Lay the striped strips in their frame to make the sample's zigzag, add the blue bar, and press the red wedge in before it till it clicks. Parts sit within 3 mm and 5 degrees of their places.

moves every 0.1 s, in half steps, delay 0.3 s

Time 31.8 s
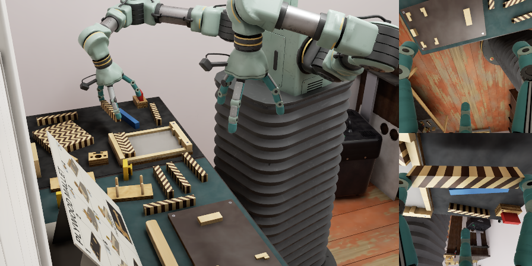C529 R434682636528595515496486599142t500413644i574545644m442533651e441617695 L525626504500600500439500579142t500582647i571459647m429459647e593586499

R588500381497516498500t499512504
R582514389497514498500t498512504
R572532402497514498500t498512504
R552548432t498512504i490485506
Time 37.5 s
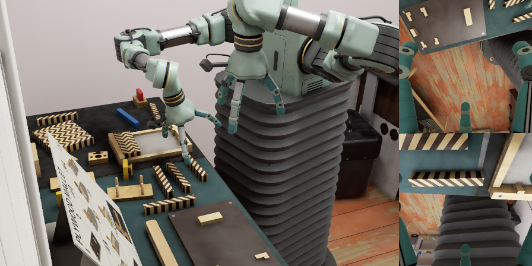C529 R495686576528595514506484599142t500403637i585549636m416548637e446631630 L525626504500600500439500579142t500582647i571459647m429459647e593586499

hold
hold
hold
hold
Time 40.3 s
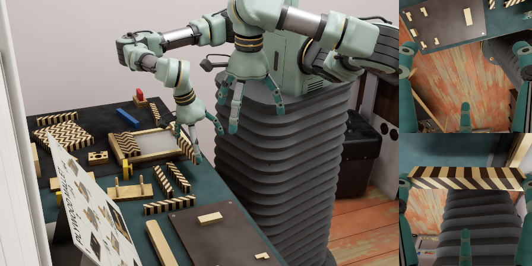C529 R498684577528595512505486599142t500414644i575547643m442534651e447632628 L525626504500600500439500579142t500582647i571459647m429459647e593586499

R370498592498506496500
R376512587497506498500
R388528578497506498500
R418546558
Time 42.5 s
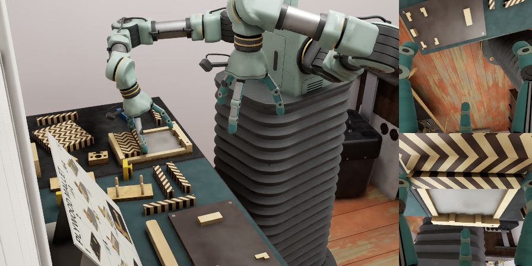C529 R460693602532594509511487598142t500413644i576546643m442534651e437631668 L525626504500600500439500579142t500582647i571459647m429459647e593586499

Rt500497498i504501497m496503498
Rt500489492i508503492m484510491
Rt500493494i505502495m482510490
Rt500496497i502500499m484509491
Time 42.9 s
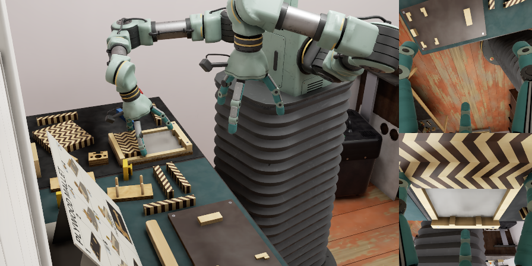C529 R459694602531594512512484598142t500411643i579548641m439535651e437630665 L525626504500600500439500579142t500582647i571459647m429459647e593586499

Rt500501500m490505494
Ri498498502
Rt500501501m497502498
hold
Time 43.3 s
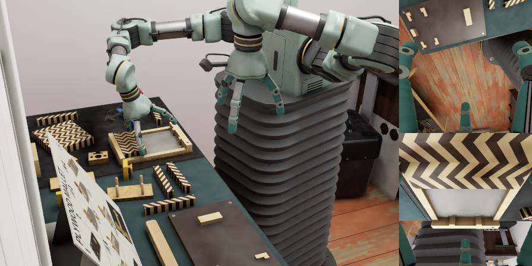C529 R459694602531594512512484598142t500403637i584550637m421545641e437630665 L525626504500600500439500579142t500582647i571459647m429459647e593586499

hold
R500472503500498500500t500499499i502501499m498501498
R493448510500494500500i502501498m498501498
R464440528499478502500
R433450552499460502500t500499499
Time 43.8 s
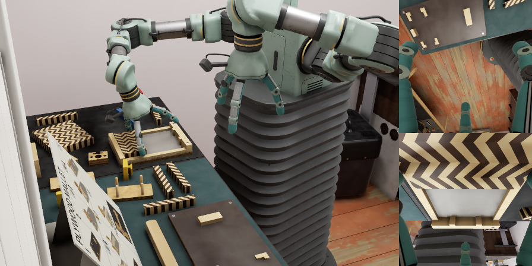C529 R459694602531594512512484598142t500404638i583548638m418548639e437630665 L525626504500600500439500579142t500582647i571459647m429459647e593586499

R404470570499446502500
R387484579498440499500
R380492582498438499500
R377496582500436500500
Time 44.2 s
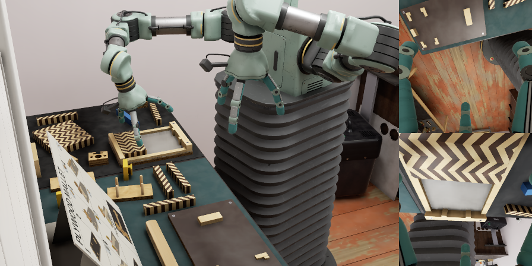C529 R454687606529595515500484599142t500403637i584549637m416549637e437625666 L525626504500600500439500579142t500582647i571459647m429459647e593586499

R377496582499436502500
R375496581499436502500
R377496579499436502500
R373498577499436502500
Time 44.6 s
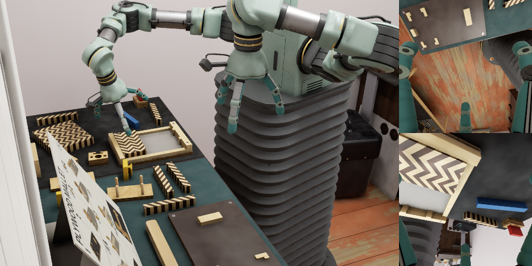C529 R435686618523595523468485594142t500402637i584549636m416549637e437617672 L525626504500600500439500579142t500582647i571459647m429459647e593586499

R373498577499436502500
R372498576499434502500
R371496573499434502500
R371498570500434503500
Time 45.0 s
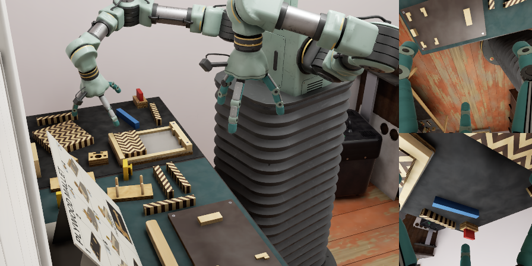C529 R416686631514595528440486579142t500402637i584549636m416549637e438613676 L525626504500600500439500579142t500582647i571459647m429459647e593586499

R369496569500434503500
R371496567500434503500
R373498564499436502500
R381504560499438502500
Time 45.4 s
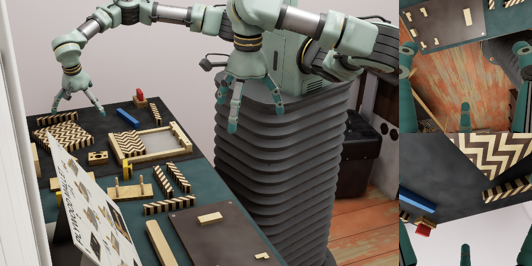C529 R396686642504595530417486554142t500402637i584549636m416549637e438611676 L525626504500600500439500579142t500582647i571459647m429459647e593586499

R405518548500448503500
R432528536500460503500
R463526522
R483516512
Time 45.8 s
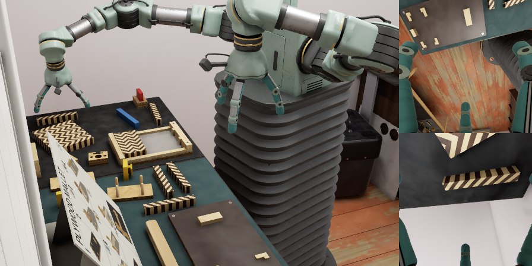C529 R376686652494595529404486525142t500402637i584549636m416549637e438614674 L525626504500600500439500579142t500582647i571459647m429459647e593586499

R496504505500494500500
R502500501
hold
hold
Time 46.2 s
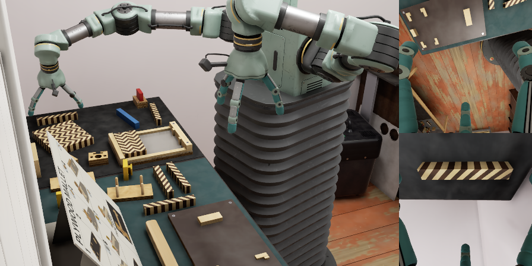C529 R369690655489595528402485511142t500402637i584549636m416549637e437619671 L525626504500600500439500579142t500582647i571459647m429459647e593586499

hold
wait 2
R507496500
hold
hold
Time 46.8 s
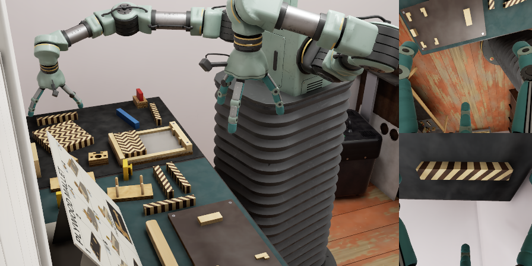C529 R369691655489595528402485510142t500402637i584549636m416549637e437619671 L525626504500600500439500579142t500582647i571459647m429459647e593586499

hold
R504496501
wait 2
R502512507
R502528511t500504503i497498503m504498503
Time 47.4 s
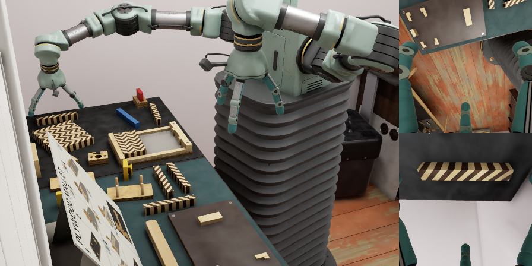C529 R370691655489595528402485510142t500402637i584549636m416549637e437619671 L525626504500600500439500579142t500582647i571459647m429459647e593586499

R499542514t500512508i490494508m511494508
R499542514t500512508i490494508
R500530510t500511507i489494508m510494507
Rt500506503i495497503m510494504
R502506504t500498498i497497501m500499500
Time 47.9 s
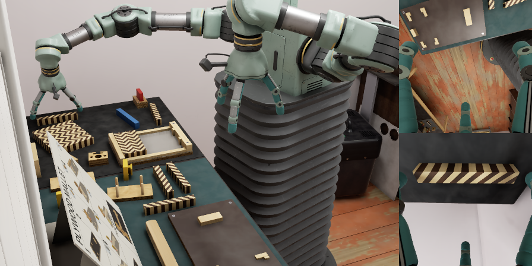C529 R369695656489595528402485511142t500410642i579546641m422545641e437621671 L525626504500600500439500579142t500582647i571459647m429459647e593586499

Rt500502500i493494504m502499501
Rt500506502i488491506m505497503
Rt500510504i487490506m510495504
hold
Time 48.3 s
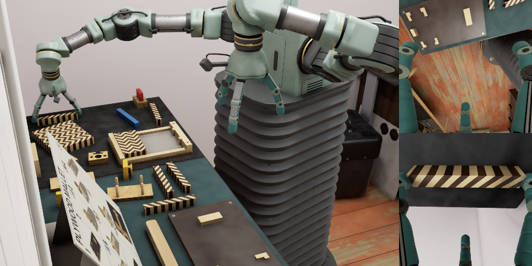C529 R369698657489595528402486510142t500411643i576546643m429540646e437623671 L525626504500600500439500579142t500582647i571459647m429459647e593586499

Rt500514506i486487507m509495503
Ri488487506
Ri489486506
R503496502
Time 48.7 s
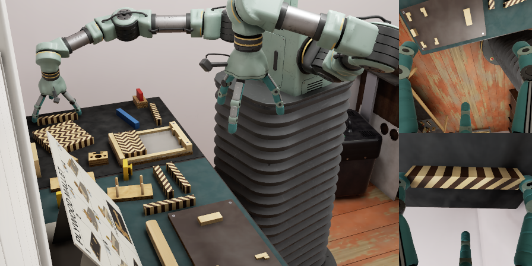C529 R369698657489595528402486510142t500412643i573546644m438536649e437624671 L525626504500600500439500579142t500582647i571459647m429459647e593586499

R502476504
R506450502500504503500t499513505i490484506
R528420493500518503500
R556404482500536500500
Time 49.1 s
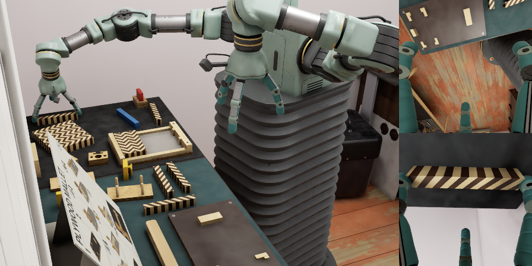C529 R369698657490595528402486511142t500412644i573546644m443533651e437624670 L525626504500600500439500579142t500582647i571459647m429459647e593586499

R590414468501548498500
R615434455501556498500t499513504i489484506
R631462444502560497500t499513504
R639480440501560496500t499513504e506482522
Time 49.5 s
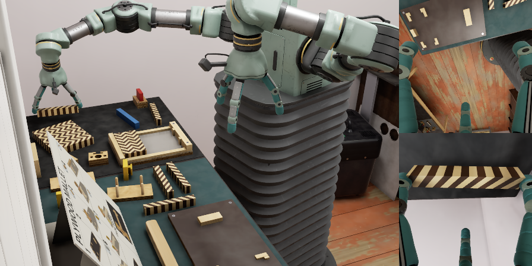C529 R373687656492595529403485520142t500413644i574546644m443533651e437617674 L525626504500600500439500579142t500582647i571459647m429459647e593586499

R640490438501560496500t499513505i490484506
R641494437500560497500t498513505
R640494436500560497500t498513505
R641496434500560497500t498513505
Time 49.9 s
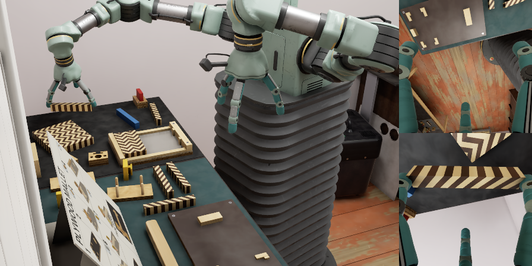C529 R392681647502595530414486548142t500413644i574546644m443533651e439609678 L525626504500600500439500579142t500582647i571459647m429459647e593586499

R641496431501560496500t498513504
R639496430501560496500t498513504
R637496429501560496500t498513504
R637496429500560497500t498513505
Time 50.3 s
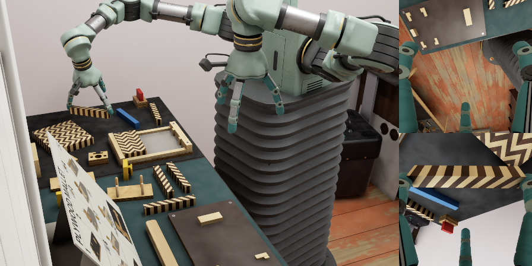C529 R413681637512595528432487572142t500413644i575545644m443533651e439609681 L525626504500600500439500579142t500582647i571459647m429459647e593586499

R636496428500560497500t498513505
R634496426500560497500t498513505
R635496425501560496500t498513505
R631500424501560496500t498513505
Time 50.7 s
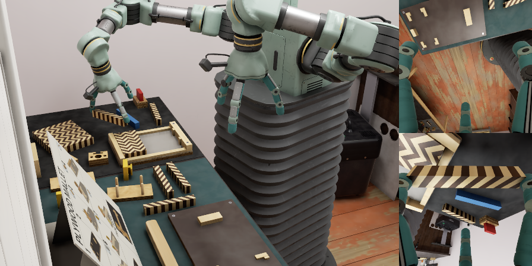C529 R434681625521595523457488590142t500413644i575546644m443533651e438612679 L525626504500600500439500579142t500582647i571459647m429459647e593586499

R624514426501560496500t498513504
R611530434500556497500t498513504
R581546453500546497500t498513504
R549554472498532499500t498513505
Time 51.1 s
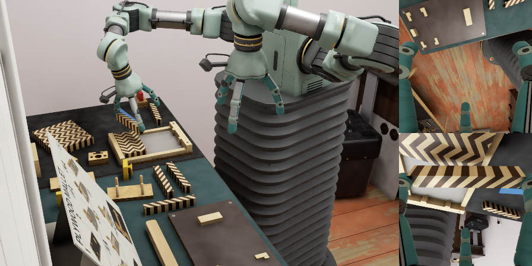C529 R453681613529595515487488598142t500413644i575546644m443533651e437618675 L525626504500600500439500579142t500582647i571459647m429459647e593586499

R523542487t498513505
Rt498513505
R504508501500504500500t498513505
Rt498513505
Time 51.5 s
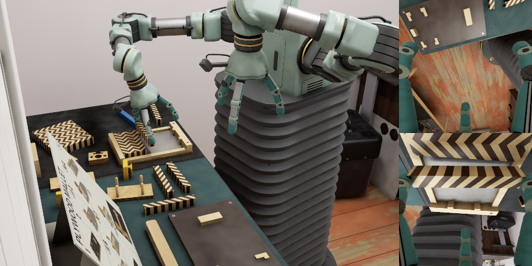C529 R465688605532594509509488599142t500413644i575546644m443533651e437627670 L525626504500600500439500579142t500582647i571459647m429459647e593586499

Rt498513504
Rt498513504
Rt498513504
Rt498513505
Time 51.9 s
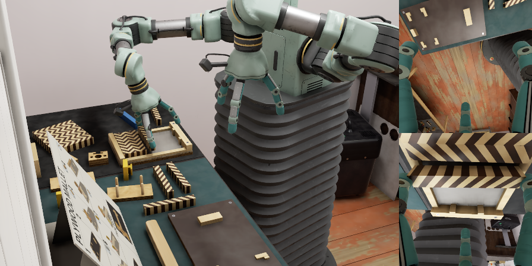C529 R466690604533594508512488599142t500413644i575546644m443533651e437630669 L525626504500600500439500579142t500582647i571459647m429459647e593586499

R499498502t498513505i490484506
R498500503t498513505
Rt498513505
Rt498513505
Rt498513504
Rt498513504i489485506
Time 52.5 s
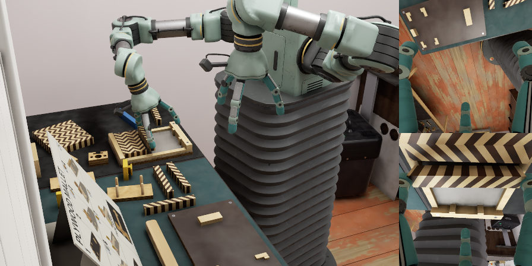C529 R466690604533594508512488599142t500413644i576545644m443533651e437630670 L525626504500600500439500579142t500582647i571459647m429459647e593586499

Rt498513504
Rt498513505
R500500500t498513505
R498506496497500500500t498513505
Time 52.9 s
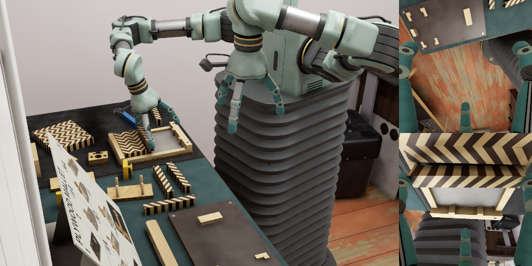C529 R466690605533594508512488599142t500413644i576545644m443533651e437630670 L525626504500600500439500579142t500582647i571459647m429459647e593586499

R497508498494500501500t498513504
R493508502t498513504
R492506507499500502500t498513504
R495506504503500502500t498513504
R497508500506500502500t499506503i494493504
R498510496508500503500t500501500i500501500
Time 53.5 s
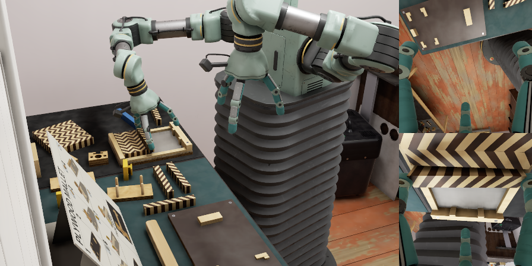C529 R465692604533594506512490599142t500414644i576545643m443533651e437631670 L525626504500600500439500579142t500582647i571459647m429459647e593586499

R498508496508500503500t500499500i502501499m499501500
R500504497t500498499i502501498m497502500
Rt500497499i503501498m496502499
Rt500493496i506502495m488506495
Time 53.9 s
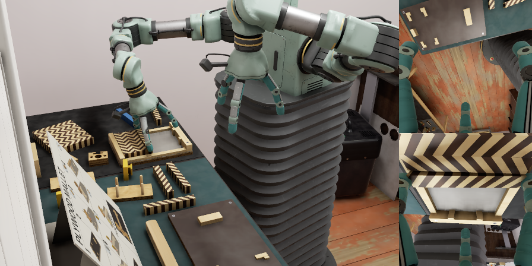C529 R464693604532594508512488598142t500412644i576546643m443533651e437631669 L525626504500600500439500579142t500582647i571459647m429459647e593586499

Rt500492494i508503494m482510490
Rt500495496i504501497m482510490
Rt500499498i501499499m487508492
hold
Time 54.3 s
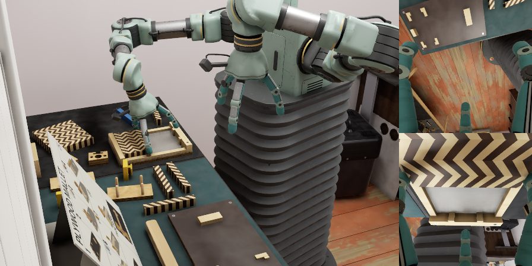C529 R464694604531595510512485598142t500408642i580548641m438536650e437631667 L525626504500600500439500579142t500582647i571459647m429459647e593586499

Rm496503497
Ri499500500
hold
hold
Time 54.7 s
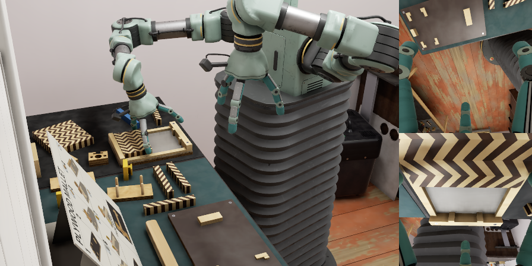C529 R464694604531595510512485598142t500404638i583548638m420546640e437631667 L525626504500600500439500579142t500582647i571459647m429459647e593586499

hold
R501472498500502500500t500498499i502501499m498501498
R504450491500506500500
R516444457500524500500
R529454422500542500500
R539474389502556501500
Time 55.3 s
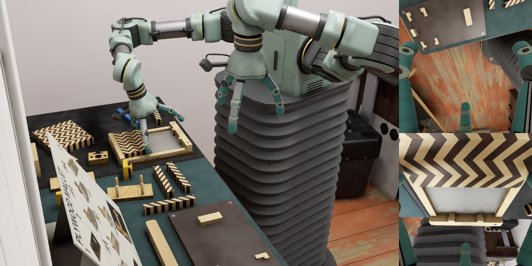C529 R464694604531595510512485598142t500404637i583548638m417548638e437631667 L525626504500600500439500579142t500582647i571459647m429459647e593586499

R543486372502564501500
R543494364502568501500
R543496362500570500500
R541498360500570500500
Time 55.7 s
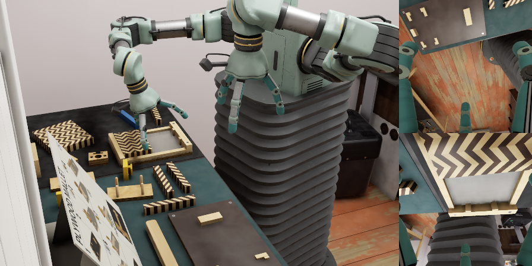C529 R467686594532595505528485595142t500402637i584549637m416549637e438629661 L525626504500600500439500579142t500582647i571459647m429459647e593586499

R538496361500572500500
R537498360500572500500
R536498361499572502500e550528392
R534498360499572502500
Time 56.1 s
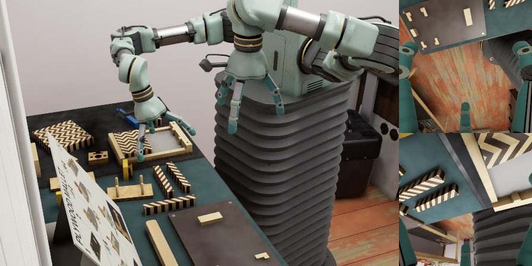C529 R472686573531595495560484579142t500402637i584549637m416549637e441633645 L525626504500600500439500579142t500582647i571459647m429459647e593586499

R531498360499574502500
R530498359500574500500
R527498359500576500500
R527498362500574500500
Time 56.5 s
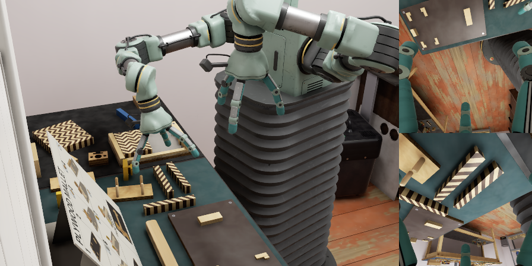C529 R477686550527595484584484551142t500402637i584549637m416549637e447637629 L525626504500600500439500579142t500582647i571459647m429459647e593586499

R524502370500572503500
R519516396500560503500
R512528428499546502500
R506528462499530502500
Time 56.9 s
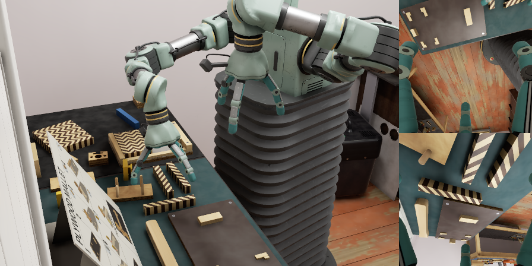C529 R481686528519595476598484515142t500402637i584549637m416549637e458638612 L525626504500600500439500579142t500582647i571459647m429459647e593586499

R502518484
hold
hold
hold
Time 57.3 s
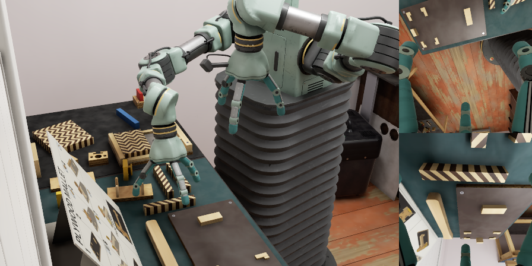C529 R483690514511595472598485487142t500402637i584549637m416549637e468639601 L525626504500600500439500579142t500582647i571459647m429459647e593586499

hold
R502512497
R503528492t500505504i496497504m503498503
R506540489t500513508i489493508m509494507
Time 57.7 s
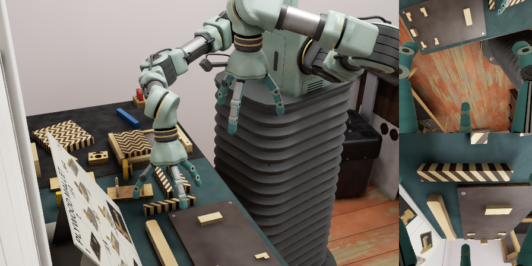C529 R483691513510595471598485484142t500402637i584549637m416549637e469639600 L525626504500600500439500579142t500582647i571459647m429459647e593586499

R507542490t500513508i488493508m510494507
R505530494t500511506i488493506m510494507
Rt500501501i501500500m509495505
Rt500497498i501499500m508496503
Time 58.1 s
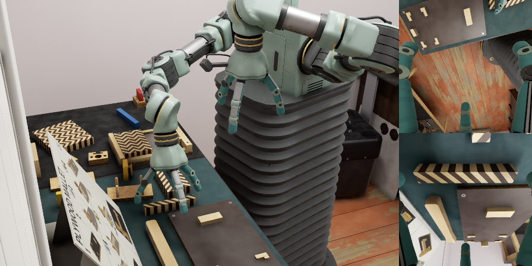C529 R483694512510595472598485485142t500408641i580546640m419547639e471641599 L525626504500600500439500579142t500582647i571459647m429459647e593586499

Rt500500499i499497501m499501499
Rt500505502i492494504m501499501
Rt500510504i488493506m506497503
Rt500511504i487492506m509494504
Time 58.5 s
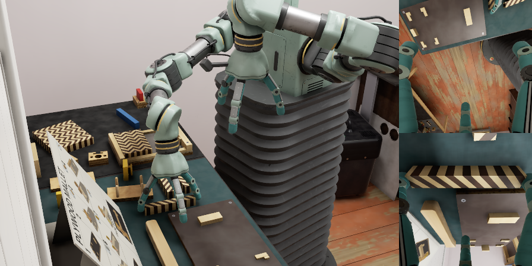C529 R483698511510595472598485485142t500411643i577546642m430540646e473643598 L525626504500600500439500579142t500582647i571459647m429459647e593586499

Rt500513505i486490507m510494504
Ri488488506m507496502
Ri489486506
R502494504m503499501
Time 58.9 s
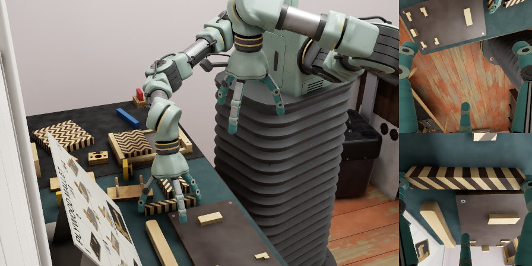C529 R483698511510595472598485485142t500412643i574547644m435538648e473643598 L525626504500600500439500579142t500582647i571459647m429459647e593586499

R502474504
R501448508498496499500
R501420526498480499500i490485506
R500404553497460500500
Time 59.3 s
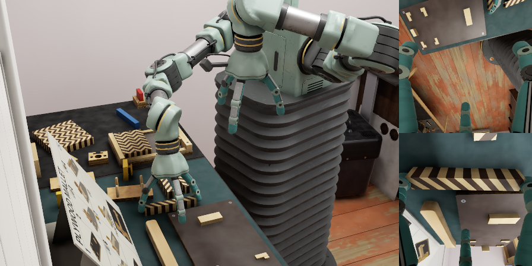C529 R483698511510595472598485485142t500413644i573548644m442534651e473643598 L525626504500600500439500579142t500582647i571459647m429459647e593586499

R496414590497444500500
R492434620497434500500t499512505i491484506
R486460640498432499500e412494596
R483478651498430499500
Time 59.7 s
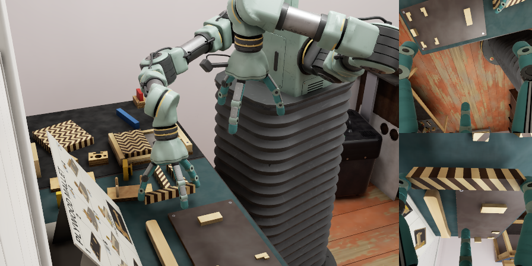C529 R484687514513595472599485496142t500413644i573548644m443534651e469638600 L525626504500600500439500579142t500582647i571459647m429459647e593586499

R481490654498430499500
R481496654498430499500
R479498655498432499500
R478498654498432499500
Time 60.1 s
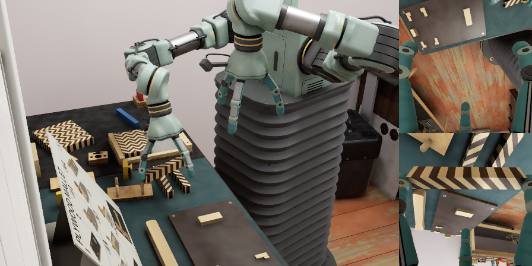C529 R482681534522595477594486530142t500413644i575547643m443534651e456635614 L525626504500600500439500579142t500582647i571459647m429459647e593585499

R475498655498434499500
R473496653498434499500
R472496652498434499500
R472496652498434499500
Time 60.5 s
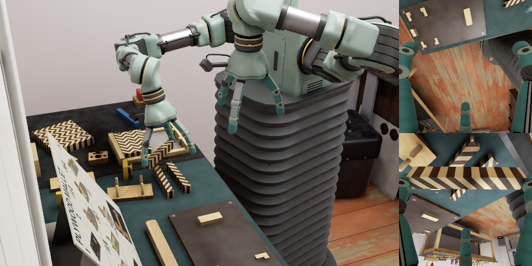C529 R479681557529594485578486562142t500413644i575547643m443534651e445635632 L525626504500600500439500579142t500582647i571459647m429459647e593586499

R470498651498434499500
R468502647498436499500
R470516638498438499500
R472532622498442499500
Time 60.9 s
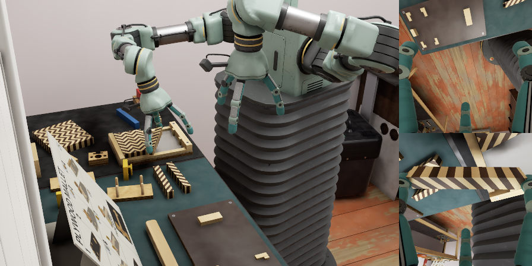C529 R475681581533594494552487584142t500413644i575547643m443534651e439632650 L525626504500600500439500579142t500582647i571459647m429459647e593586499

R479548590500452500500
R488554556500466500500
R495542526
hold
